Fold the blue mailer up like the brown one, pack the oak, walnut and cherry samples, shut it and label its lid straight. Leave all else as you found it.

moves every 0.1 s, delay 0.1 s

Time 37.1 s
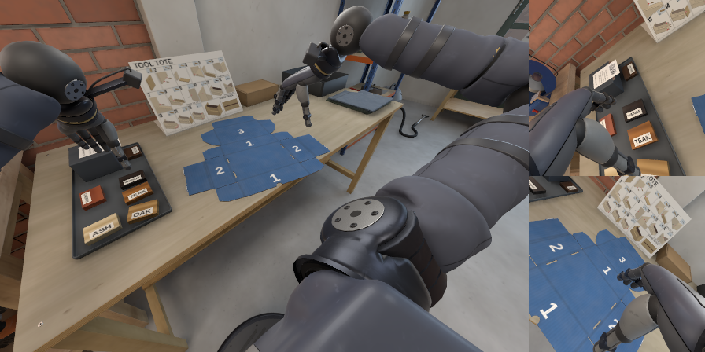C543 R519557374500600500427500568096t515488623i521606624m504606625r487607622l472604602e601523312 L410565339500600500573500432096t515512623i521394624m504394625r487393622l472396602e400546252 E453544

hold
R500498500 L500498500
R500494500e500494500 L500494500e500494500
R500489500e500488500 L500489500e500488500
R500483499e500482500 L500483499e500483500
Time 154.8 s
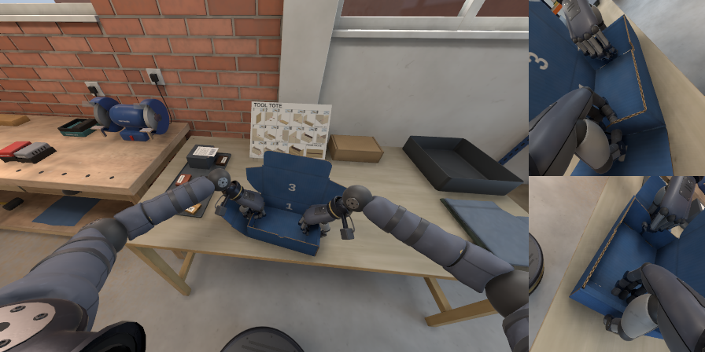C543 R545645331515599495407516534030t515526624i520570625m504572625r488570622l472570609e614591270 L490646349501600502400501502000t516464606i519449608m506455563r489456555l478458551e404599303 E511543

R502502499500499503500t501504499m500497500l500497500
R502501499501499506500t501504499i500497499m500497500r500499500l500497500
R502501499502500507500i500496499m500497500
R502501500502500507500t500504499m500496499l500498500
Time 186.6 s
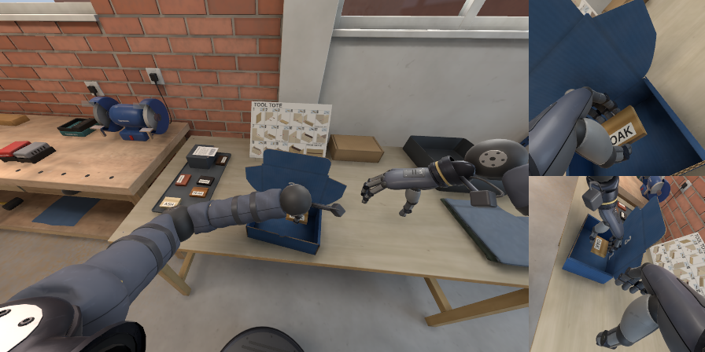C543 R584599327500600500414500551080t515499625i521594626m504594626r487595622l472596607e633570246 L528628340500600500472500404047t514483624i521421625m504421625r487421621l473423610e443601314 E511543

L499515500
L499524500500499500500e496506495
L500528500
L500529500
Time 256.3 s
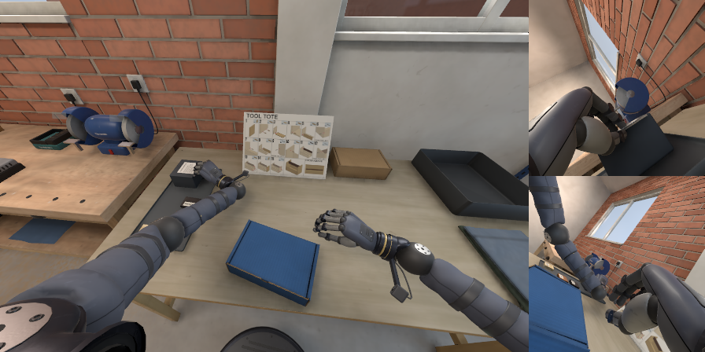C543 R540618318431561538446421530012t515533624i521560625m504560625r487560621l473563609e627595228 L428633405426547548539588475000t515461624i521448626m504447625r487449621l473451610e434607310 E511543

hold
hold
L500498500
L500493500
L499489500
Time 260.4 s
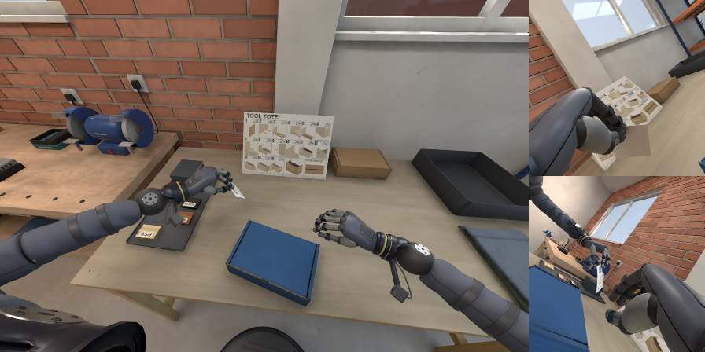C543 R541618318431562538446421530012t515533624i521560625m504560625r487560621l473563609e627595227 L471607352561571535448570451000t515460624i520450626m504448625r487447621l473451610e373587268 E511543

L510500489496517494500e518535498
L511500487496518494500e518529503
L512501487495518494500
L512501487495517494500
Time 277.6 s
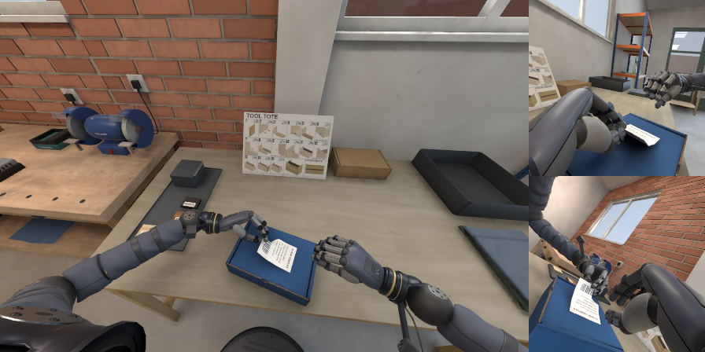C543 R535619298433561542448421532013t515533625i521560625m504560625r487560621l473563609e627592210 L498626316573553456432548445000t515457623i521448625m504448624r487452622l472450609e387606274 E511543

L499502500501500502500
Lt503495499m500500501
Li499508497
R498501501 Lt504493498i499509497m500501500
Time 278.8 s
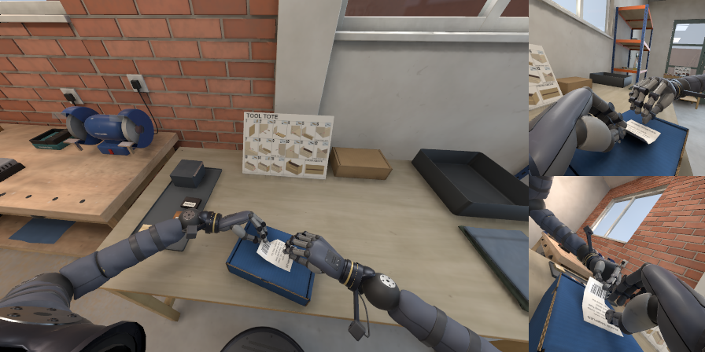C543 R517628306433561542448421532013t515533625i521560625m504560625r487560621l473563609e618607225 L498626316572555457431548445000t516456623i522448625m504449624r487452622l472451609e387606274 E511543

R501511500
R501510500e494507494
R500507500
Rt499493502
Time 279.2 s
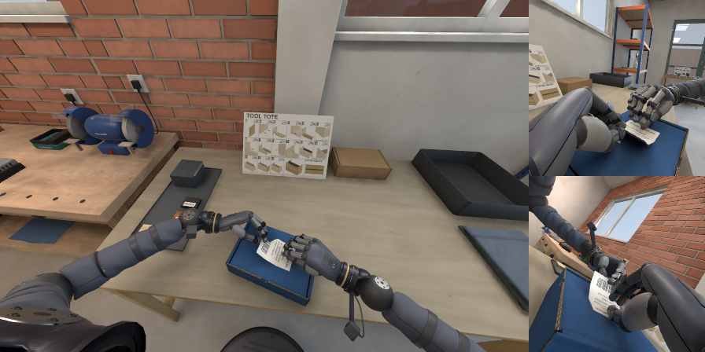C543 R517631306433561542448421532005t516541622i521560625m504560625r487560621l473563609e616610223 L498626316572555457431548445000t515457623i521448625m504449624r487452622l472451609e387606274 E511543

Rt499490502
Rt499488503
Rt499486503
Rt499485503
Rt499484503
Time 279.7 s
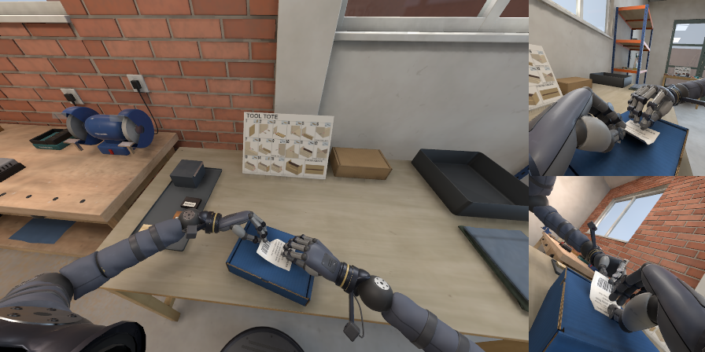C543 R517631306433561542448421532005t516540622i521560625m504560625r487560621l473563609e617610223 L498626316572555457431548445000t515457623i520448625m504449624r487452622l472451609e387606274 E511543

R500496502t499483504
R498490503t499482504
R493490505t498484503
R488493506
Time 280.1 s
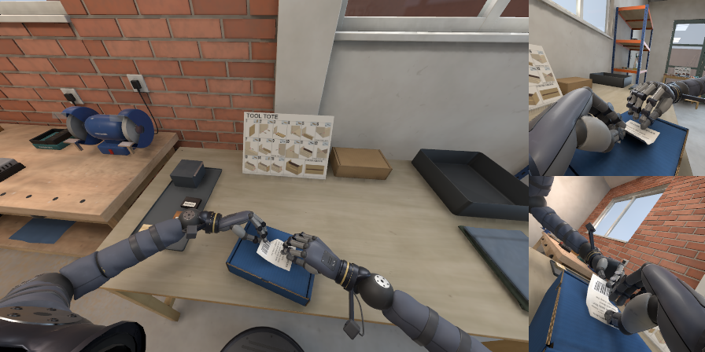C543 R516628307433562542448421532018t515527626i521560625m504560625r487560621l473563609e618608226 L498626316572555457431548445000t515457623i520448625m504449624r487452622l472451609e387606274 E511543

R486500506t498494501 L502501500
R488506505t499498500 L503502499
R494509503t500499500 L504502498
R499510501t500499500 L504503498
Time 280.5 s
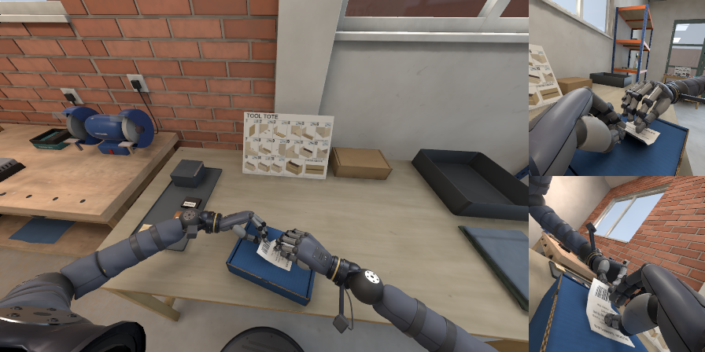C543 R512629309433562542447421532017t513529625i521560625m504560625r487560621l473563609e616610231 L498626316572555457431548445000t515457623i520448625m504449624r487452622l472451609e387606275 E511543

R499512501t501499501 Lm500500501
R498512502 L504503498
Rt502494502
Rt502489503
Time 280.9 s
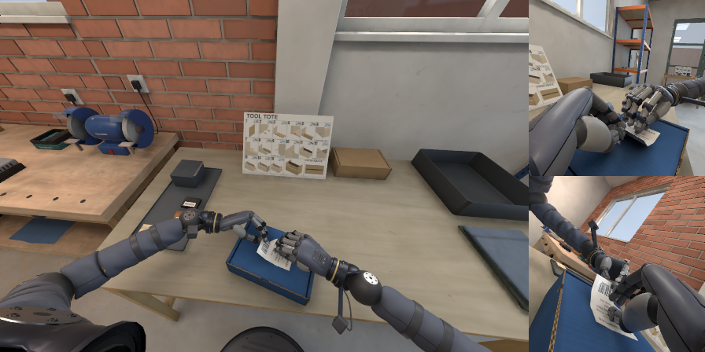C543 R512631309433562542447421532006t514539623i521560625m504560625r487560621l473563609e615611230 L498626316572555458431548445000t515457623i520448625m504449624r487452622l472451609e387606275 E511543

Rt502487503
R497506502t502485503
Rt502484503
Rt502482504
Rt502481504 Lt503494498i500508497
Rt503480504 L504502499t501498499i500503499
Rt503479504 L505502499t500501500i500499500m500499500r500499500l500499500
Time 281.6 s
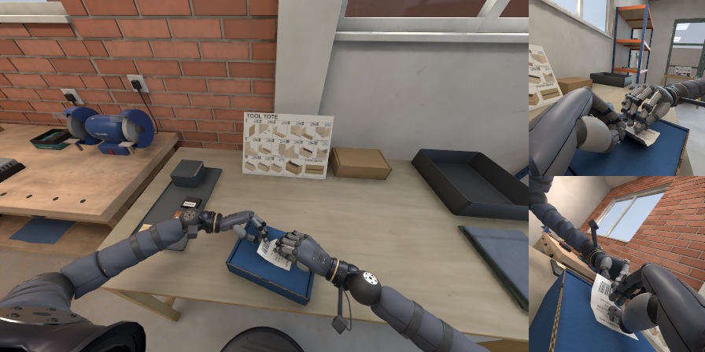C543 R512631309433561542448421532007t514539622i521560625m504560625r487560621l473563609e615611229 L498626316572555457431548445000t515457623i521448625m504449625r487452622l472451609e387606275 E511543

Rt503478504 L506501500t500502500i499498500m500498500r500497500l500497500
Rt503478504 L505501501t500504500i500496500m500496500r500496500l500496500
Rt503477504 L505500501t499505500i500495500m500495500r500495500l499495500
Rt504476504 L504500502t499514501i500488500m500487501r500485500l499487500e504504500
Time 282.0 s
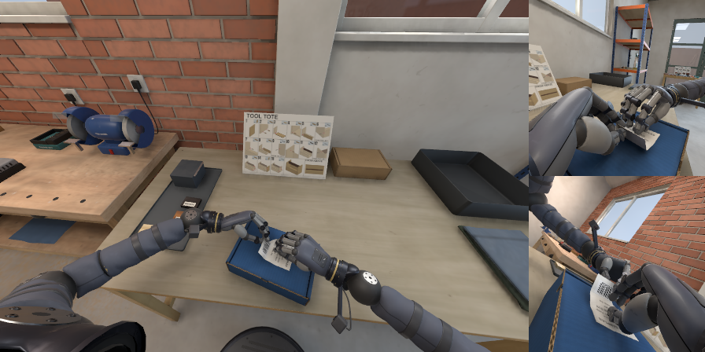C543 R511631309433561542448421532008t515538623i521560625m504560625r487560621l473563609e614611230 L500626316572555457431547445000t516460623i521444625m503446624r487448622l472447609e387606276 E511543

Rt504475504 L502500502t499516501r500485500l500489500e503503500
L501501502t499517501i500493500r500489500l502491500e502502500
Rt503474504 L500501501t499516502l501494500e501501500
Lt498514502e501501500
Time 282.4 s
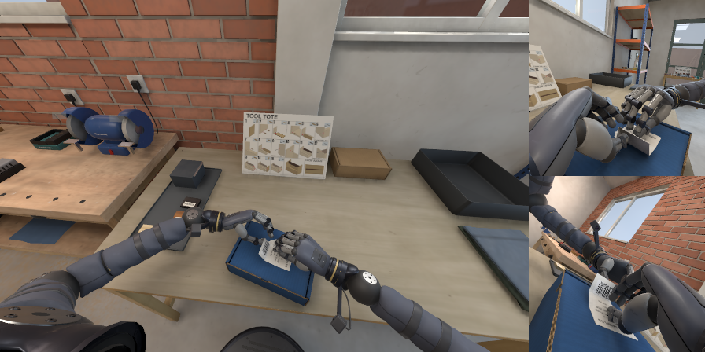C543 R511631309433561542448421532008t516537623i521560625m504560625r487560621l473563609e614612229 L500626317572555457431547445022t515472623i521434625m503435625r487434622l473435609e388607276 E511543

Rt502473504
Rt502472504
hold
Rt502472504 Lt501501500
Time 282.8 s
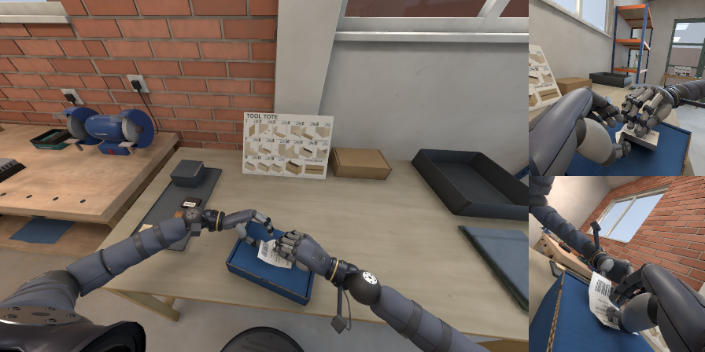C543 R511630309433561542448421532009t516537623i521560625m504560625r487560621l473563609e614612230 L500626317571555457431547446030t514480625i521435625m503435625r487434622l473432609e388607276 E511543

Rt502471503 Lt501499500
L501501500t502497500m501500500
Rt502470503 L502501502t502496501
Rt501470503 L502501504t502495500
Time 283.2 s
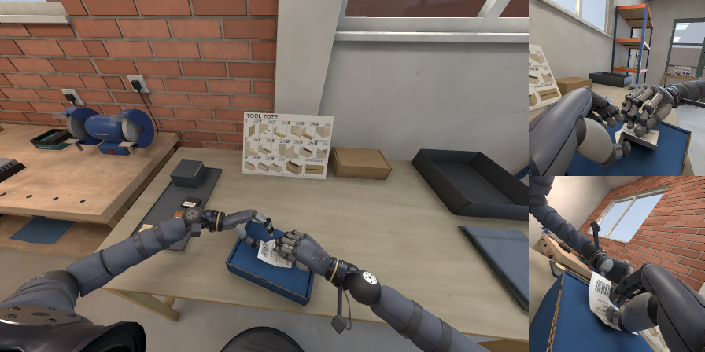C543 R511630309433561542448421532009t516536623i521560625m504560625r487560621l473563609e615612230 L500626317571555457431547445029t515479625i521435625m504435625r487434622l473432609e388607276 E511543

L503501505t501494500
Rt501470503 L503500505t500493500
Rt501469503 Lt499494500
Lt498495500
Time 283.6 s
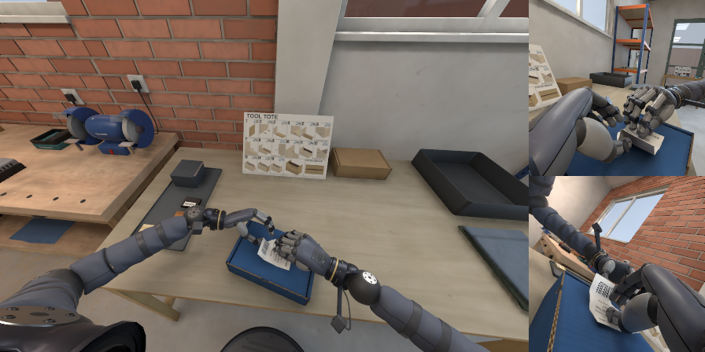C543 R511630309433561542448421532010t516536624i521560625m504560625r487560621l473563609e614612230 L501626318572555457431547445024t517474625i521435625m504435625r487434622l473432609e389607277 E511543

Lt497496499
hold
Rt500469503 L500501502t497498499
L497501503
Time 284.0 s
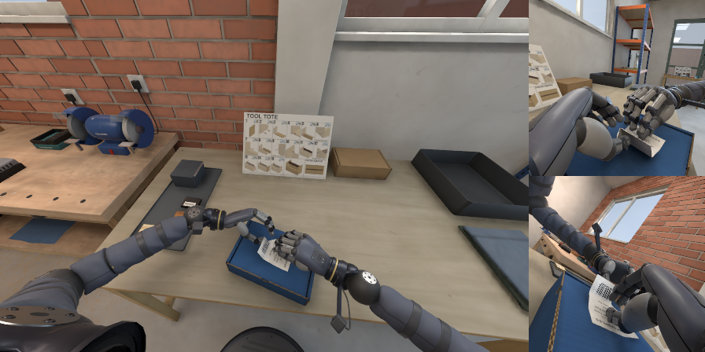C543 R511630309433561542448421532010t516536624i521560625m504560625r487560621l473563609e614612230 L501626318572555457431547445022t516471625i521435625m504435625r487434622l473432609e389607277 E511543

L495501504t497499499
Rt500469502 L493500505
Rt500468502 L492500505t496501499
L491500506t496501500
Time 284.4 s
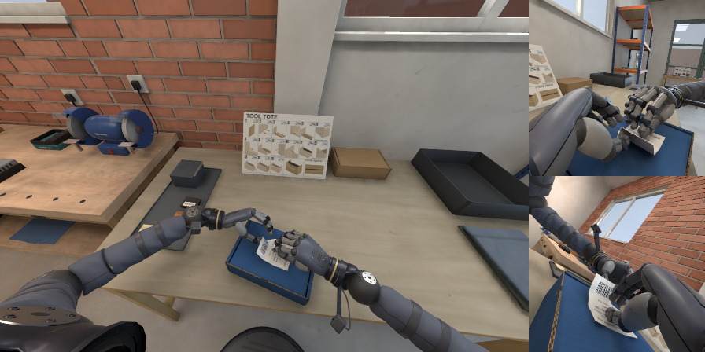C543 R511630309433561542448420532011t516535624i521560625m504560625r487560621l473563609e614612230 L499626319572555457431548445021t516471624i521435625m504435625r487434622l473432609e388607276 E511543

Rt499469501 L492500506
L492500506t496501500
Rt498469501 L492500506t495500499
Lt495501499
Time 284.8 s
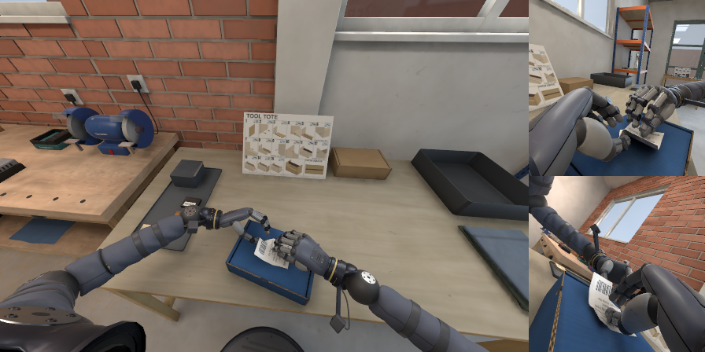C543 R510630309433561542448420532011t517535623i521560625m504560625r487560621l473563609e614612230 L497626319572554457431548445022t517472625i521435625m504435625r487434622l473432609e388606276 E511543

Lt494501499
Rt497470503
hold
Rt496470503 Lt499499500
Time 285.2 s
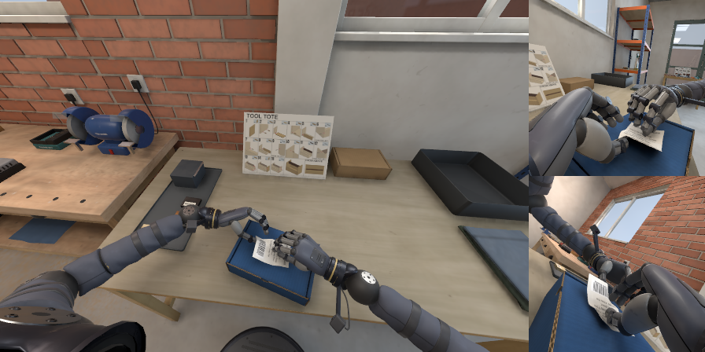C543 R510630309433561542448421532011t517534624i521560625m504560625r487560621l473563609e614612230 L497626320572555457431548445024t512473624i521435625m504435625r487434622l473432609e388606276 E511543

Lt500499500
Lt501499500
Rt496470502 Lt502499500
L500500504
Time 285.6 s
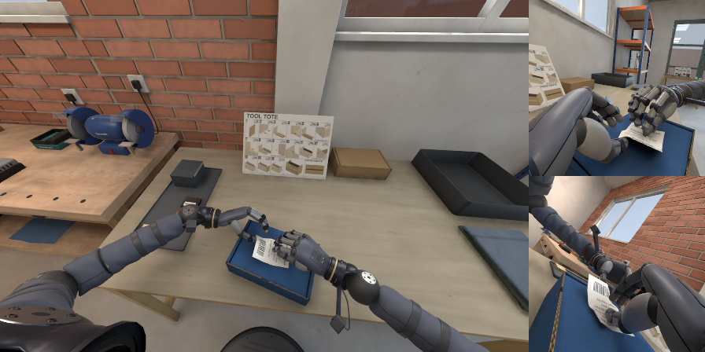C543 R511630309433561542448421532011t516534624i521560625m504560625r487560621l473563609e614612230 L496626320572555457431548445023t513473624i521435625m504435625r487434622l473432609e388606276 E511543

L501500505t502499500
L502500505
Rt496471501 L503500505
L503500506
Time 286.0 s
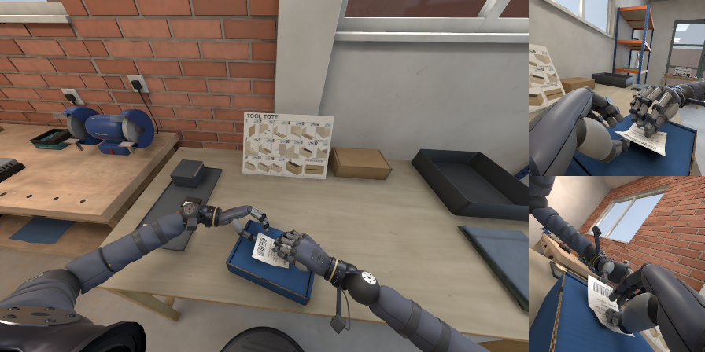C543 R511630309433561542448421532012t516534624i521560625m504560625r487560621l473563609e615612230 L497626321572555457431548445024t516474625i521435625m504435625r487434622l473432609e389606277 E511543

Rt496471501 L503500506
Rt496471502
Lt498495499
Lt498495499
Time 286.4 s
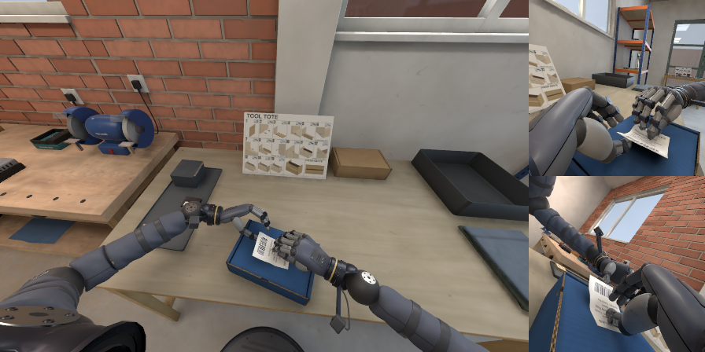C543 R511630309433561542448421532011t515534623i521560625m504560625r487560621l473563609e614612230 L498626323572555457431548445024t516474625i521435625m504435625r487434622l473432609e389607278 E511543

Lt499497499
hold
Lt500501500
L501501501
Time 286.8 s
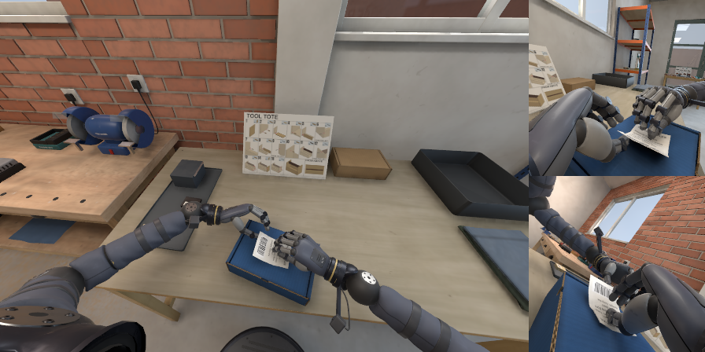C543 R511630309433561542448421532011t515534623i521560625m504560625r487560621l473563609e614612230 L498626323572555457431548445021t515471624i521435625m504435625r487434622l473432609e390607278 E511543

hold
Rt496472503
hold
hold
L501501502
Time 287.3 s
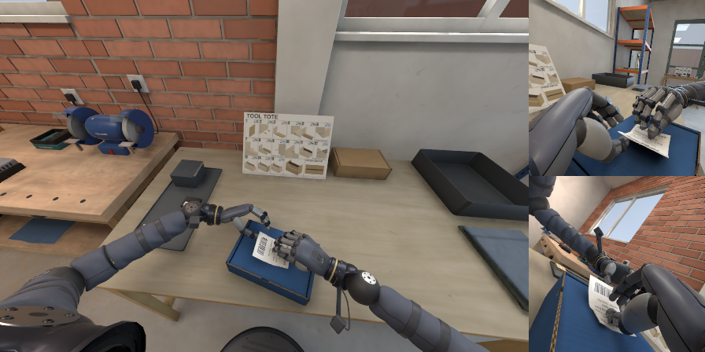C543 R511630309433561542448421532011t515534624i521560625m504560625r487560621l473563609e614612230 L498626323572555457431548445022t515472624i521435625m504435625r487434622l473432609e390607278 E511543

L502501504
L503501505
L503500506
L503500506
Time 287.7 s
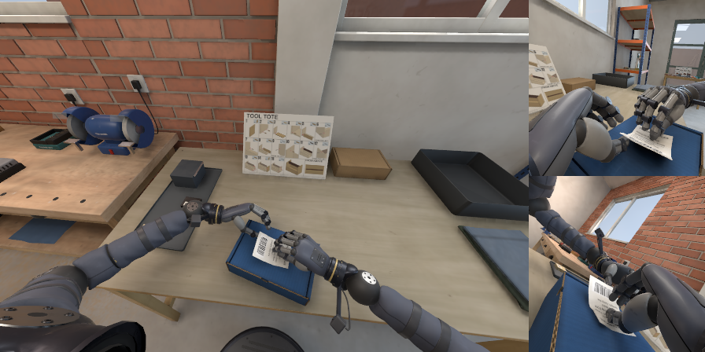C543 R511630309433561542448421532011t515534624i521560625m504560625r487560621l473563609e615612230 L499626324572555457431548445022t515472624i521435625m504435625r487434622l473432609e391607279 E511543

hold
hold
hold
L498500499507502498500
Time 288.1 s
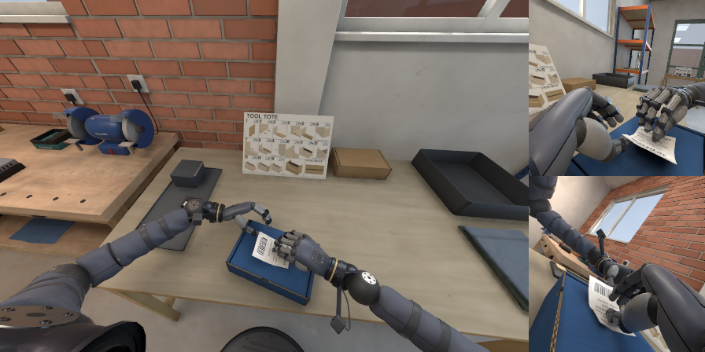C543 R511630309433561542448421532011t515534624i521560625m504560625r487560621l473563609e615612230 L499626325572555457431548445022t515472624i521435625m504435625r487434622l473432609e391607280 E511543

L497500496514505495500
L497501493516506494500
Rt496471501 L496501493516506494500
L496501494517506494500e506511490
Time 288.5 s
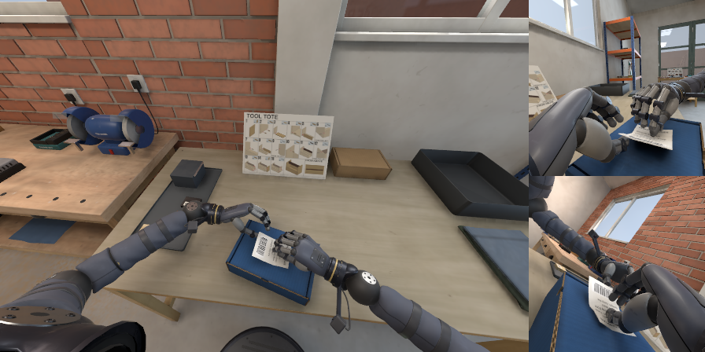C543 R511630309433561542448421532011t515534624i521560625m504560625r487560621l473563609e615612230 L497626322573558464432563463022t515472624i521435625m504435625r487434622l473432609e392611276 E511543

L496501494517506494500
L497501492516506494500
L497501490516506494500
L497501488516506494500
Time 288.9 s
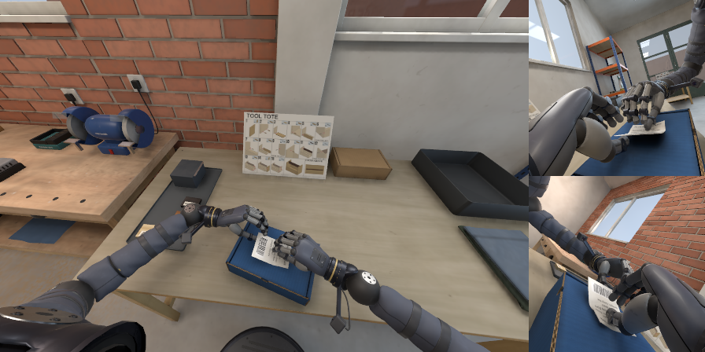C543 R511630309433561542448421532011t515534623i521560625m504560625r487560621l473563609e615612230 L496626319576559472436576487022t515472624i521435625m504435625r487434622l473432609e394614272 E511543

L497502487516507494500
L498502487516507494500
L498502489515506494500
Rt496472503 L499501493509503496500
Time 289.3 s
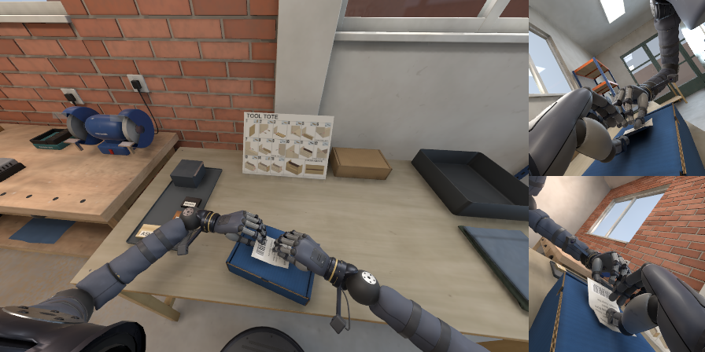C543 R511630309433561542448421532011t515534623i521560625m504560625r487560621l473563609e615612230 L494626313579558479443582511022t515472624i521435625m504435625r487434622l473432609e395616269 E511543

L500501498503501499500
hold
hold
hold
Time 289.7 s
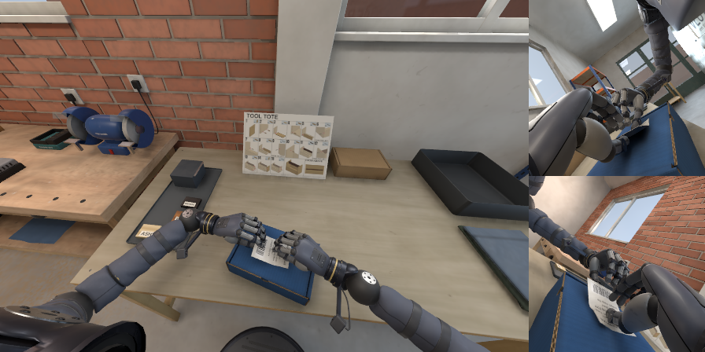C543 R511630309433561542448421532011t515534624i521560625m504560625r487560621l473563609e615612230 L494626313579558480444582514022t515472624i521435625m504435625r487434622l473432609e395616268 E511543

L500500501
Lt500496500i500504500m500505500r500505500l500504500
hold
Li500504500m500505500r500505500l500504500
Lt500497500i500504500m500505500r500506500l500504500
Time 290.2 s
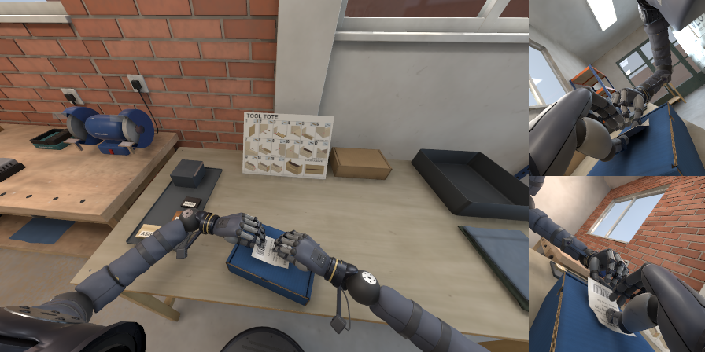C543 R511630309433561542448421532011t515534624i521560625m504560625r487560621l473563609e615612230 L494626312579558480444582514015t515468624i521438625m504439625r487439622l473436609e395616268 E511543

Lt500497500i500504500m500505500r500505500l500504500
Lt500497500i500504500m500505499r500506500l500504500
Lt500497500i500504500m500505499r501506500l500504500
Rt496471501 Lt500497500i500504500m500505500l500504500
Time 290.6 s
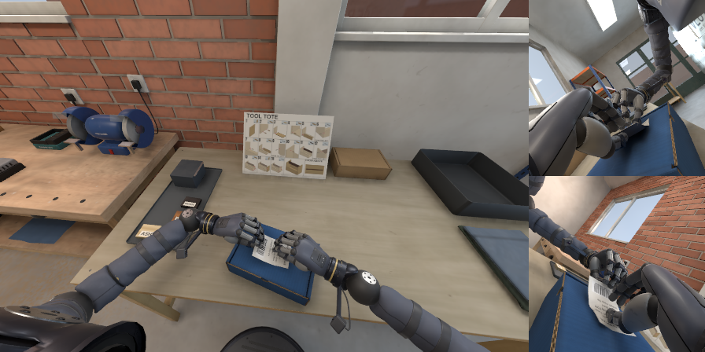C543 R511630309433561542448421532011t515534624i521560625m504560625r487560621l473563609e615612230 L494626312579558480444582514007t515465624i521442625m504444625r487445622l473440609e395616268 E511543

Lt500497500i500504500r500503500l500504500
Lt500496500i500505500m500503500l500504500
Lt500496500i500505500l500504500
Lt500496500m500501500
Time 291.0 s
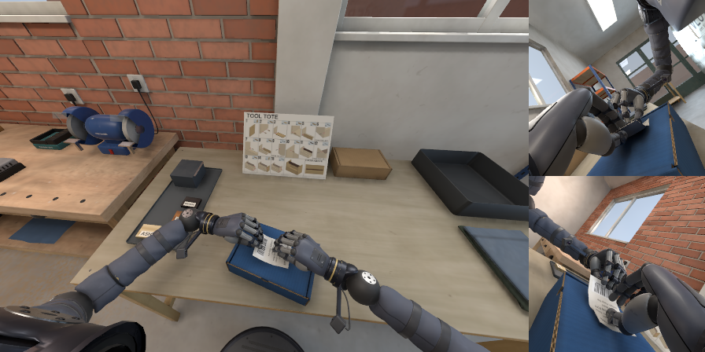C543 R511630309433561542448421532011t515534623i521560625m504560625r487560621l473563609e615612230 L494626312579558480444582514000t515462624i521447626m504448626r487449622l473445609e395616268 E511543

Lt500495500i500502500
Lt500496499i500502499m500502499r500504500l500504500
Rt496472503 Lt501494497i500504498m500503498
hold
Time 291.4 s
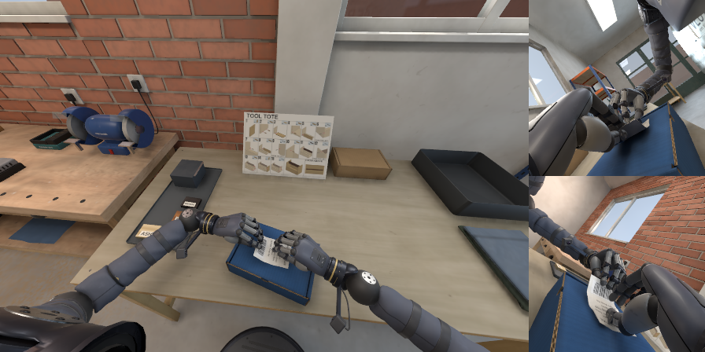C543 R511630309433561542448421532011t515534623i521560625m504560625r487560621l473563609e615612230 L494626312579558480444582514000t515461625i521448626m504448626r487450622l472449609e395616268 E511543

R503506501 Lt501492498i500505499m500505499
R505502501 Lm500504499
R506498500
R507495500
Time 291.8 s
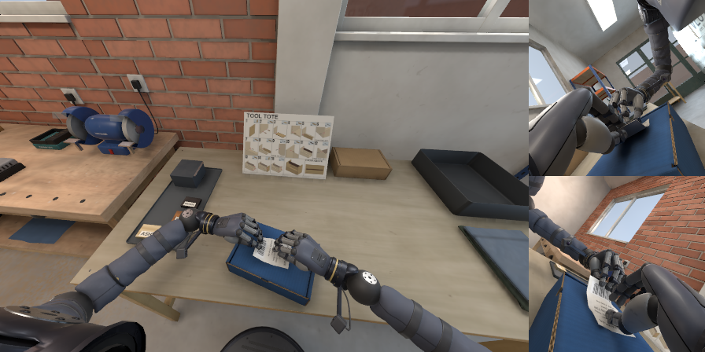C543 R511629308433561542448421532015t515531625i521560625m504560625r487560621l473563609e616610230 L494626312579557480444582514000t515461625i522449626m504449626r487452622l473451609e395616268 E511543

R506496499t497479501
Rt498484500
R501502500t498489500
Rt499492500
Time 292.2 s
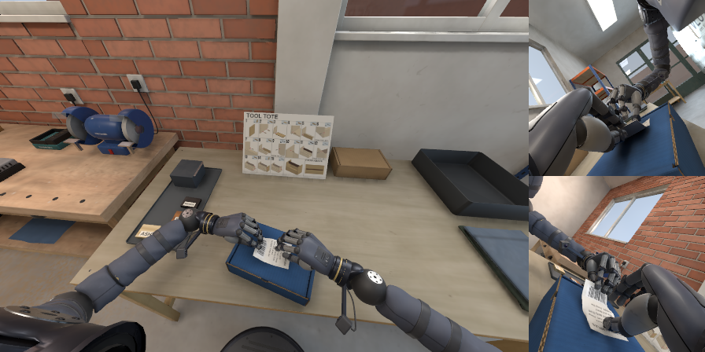C543 R512627308433561542448421532024t513521626i521560625m504560625r487560621l473563609e617609230 L494626312579558480444582514000t515461625i522450626m504449626r487453622l473451609e395616268 E511543

Rt499495500
R503501500t500497500
R505497500t500499500
R506493499t501502500 L501500501500502500500
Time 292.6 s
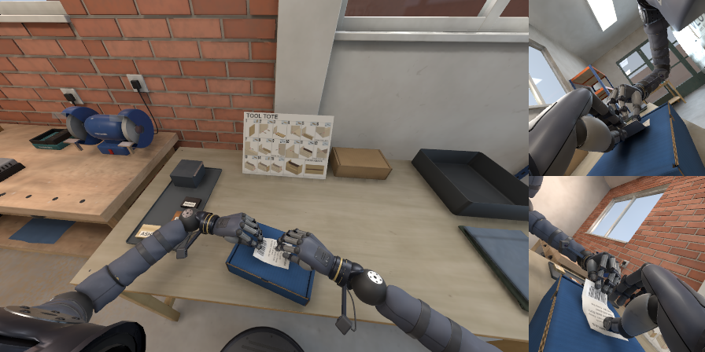C543 R513627308433562542448421532024t513521626i521560625m504560625r487560621l473563609e618608230 L494626312579558480444582514000t515461625i522450626m504449626r487453622l473451609e395616268 E511543

R506492499t501508499 L501500504500504500500
R504494499t502511499 L502500505500506500500
R502497500t501510499 L502500506500506500500
L502500506500506500500
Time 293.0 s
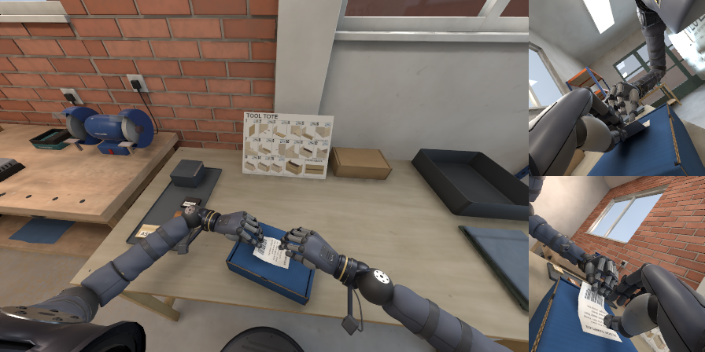C543 R515624307433562542448421532017t515528625i521560625m504560625r487560621l473563609e620606229 L495626313578557475445582518000t515461625i522449626m504449626r487453622l473451609e397616273 E511543

L501501505500506500500
L501500504500505500500
L501500502
hold
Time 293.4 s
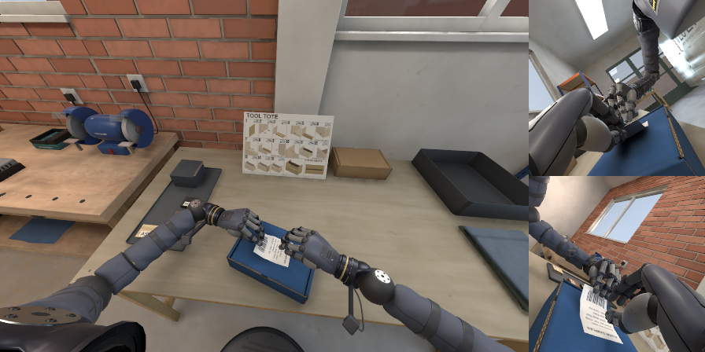C543 R515624308433562542448421532013t515533625i521560625m504560625r487560621l473563609e620606229 L495626315576557469447582522000t515461625i522449626m504449626r487453622l473451609e400617277 E511543

hold
hold
hold
hold
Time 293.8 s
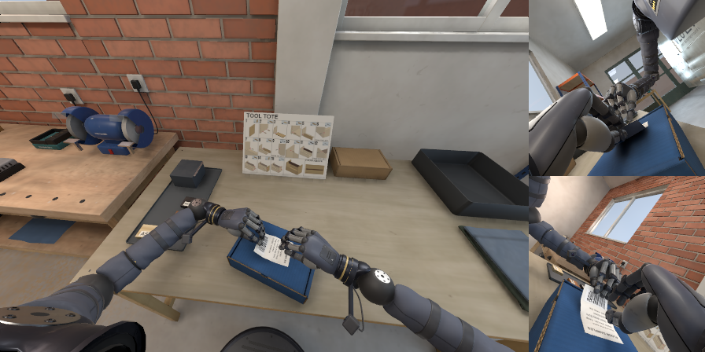C543 R515624308433562542448421532013t515533625i521560625m504560625r487560621l473563609e620606229 L495626315576557469447582522000t515461625i522449626m504449626r487453622l473451609e400617277 E511543

L499500499
hold
L500500499
hold
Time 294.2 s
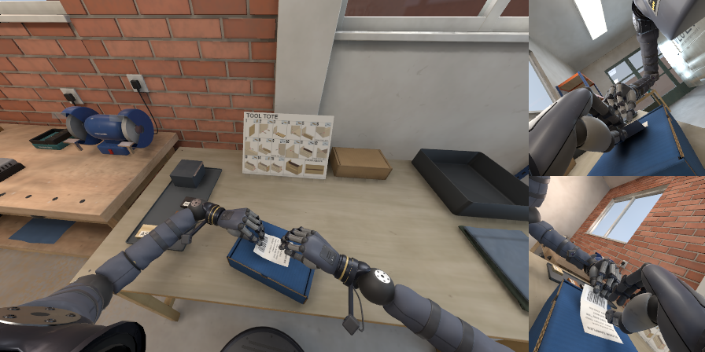C543 R515624308433562542448421532013t515533625i521560625m504560625r487560621l473563609e620606229 L495626315576557469447582522000t515461625i522449626m504449626r487453622l473451609e400616277 E511543

hold
R510503497500502500500 Lt500490497i499506498m500504498
R519507496500504500500 Lt501484494i498509496m500506497
R520511495500504500500 Lt502478491i498512495m501507496
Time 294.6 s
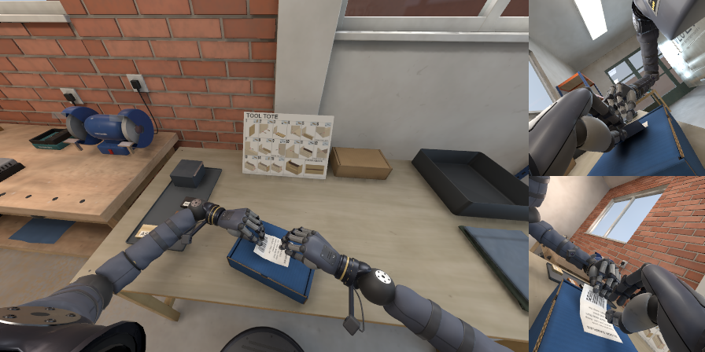C543 R518625307434562543448421534013t515533625i521560625m504560625r487560621l473563609e620606224 L495626315576557469447582522000t515461625i522449626m504449626r487453622l473451609e400616276 E511543

R516514496500503500500 L501499499
R509513498 L504493499501500504500i499513495m501508496
R503509500 L509486497502500508500
R500506500 L513482496503500509500
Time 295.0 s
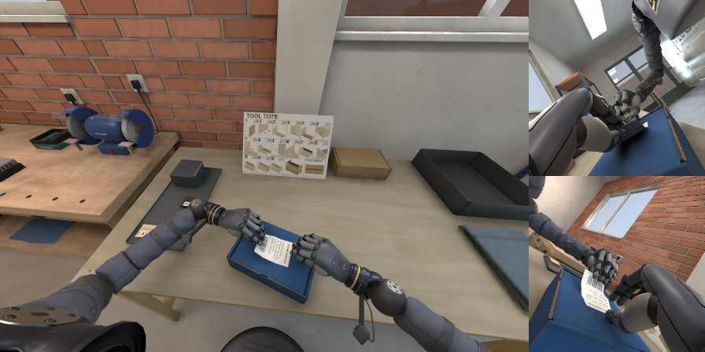C543 R523630306436561545450421535012t515534625i521560625m504560625r487560621l473563609e618607218 L496624315573561470444579523000t515460624i521449626m504449626r487453622l473451609e399615279 E511543

R500507500 L514483496503500508500e500494511
L516485496503500508500
Rt500494501 L516485496502500507500
Rt500491502 L514488496502500507500
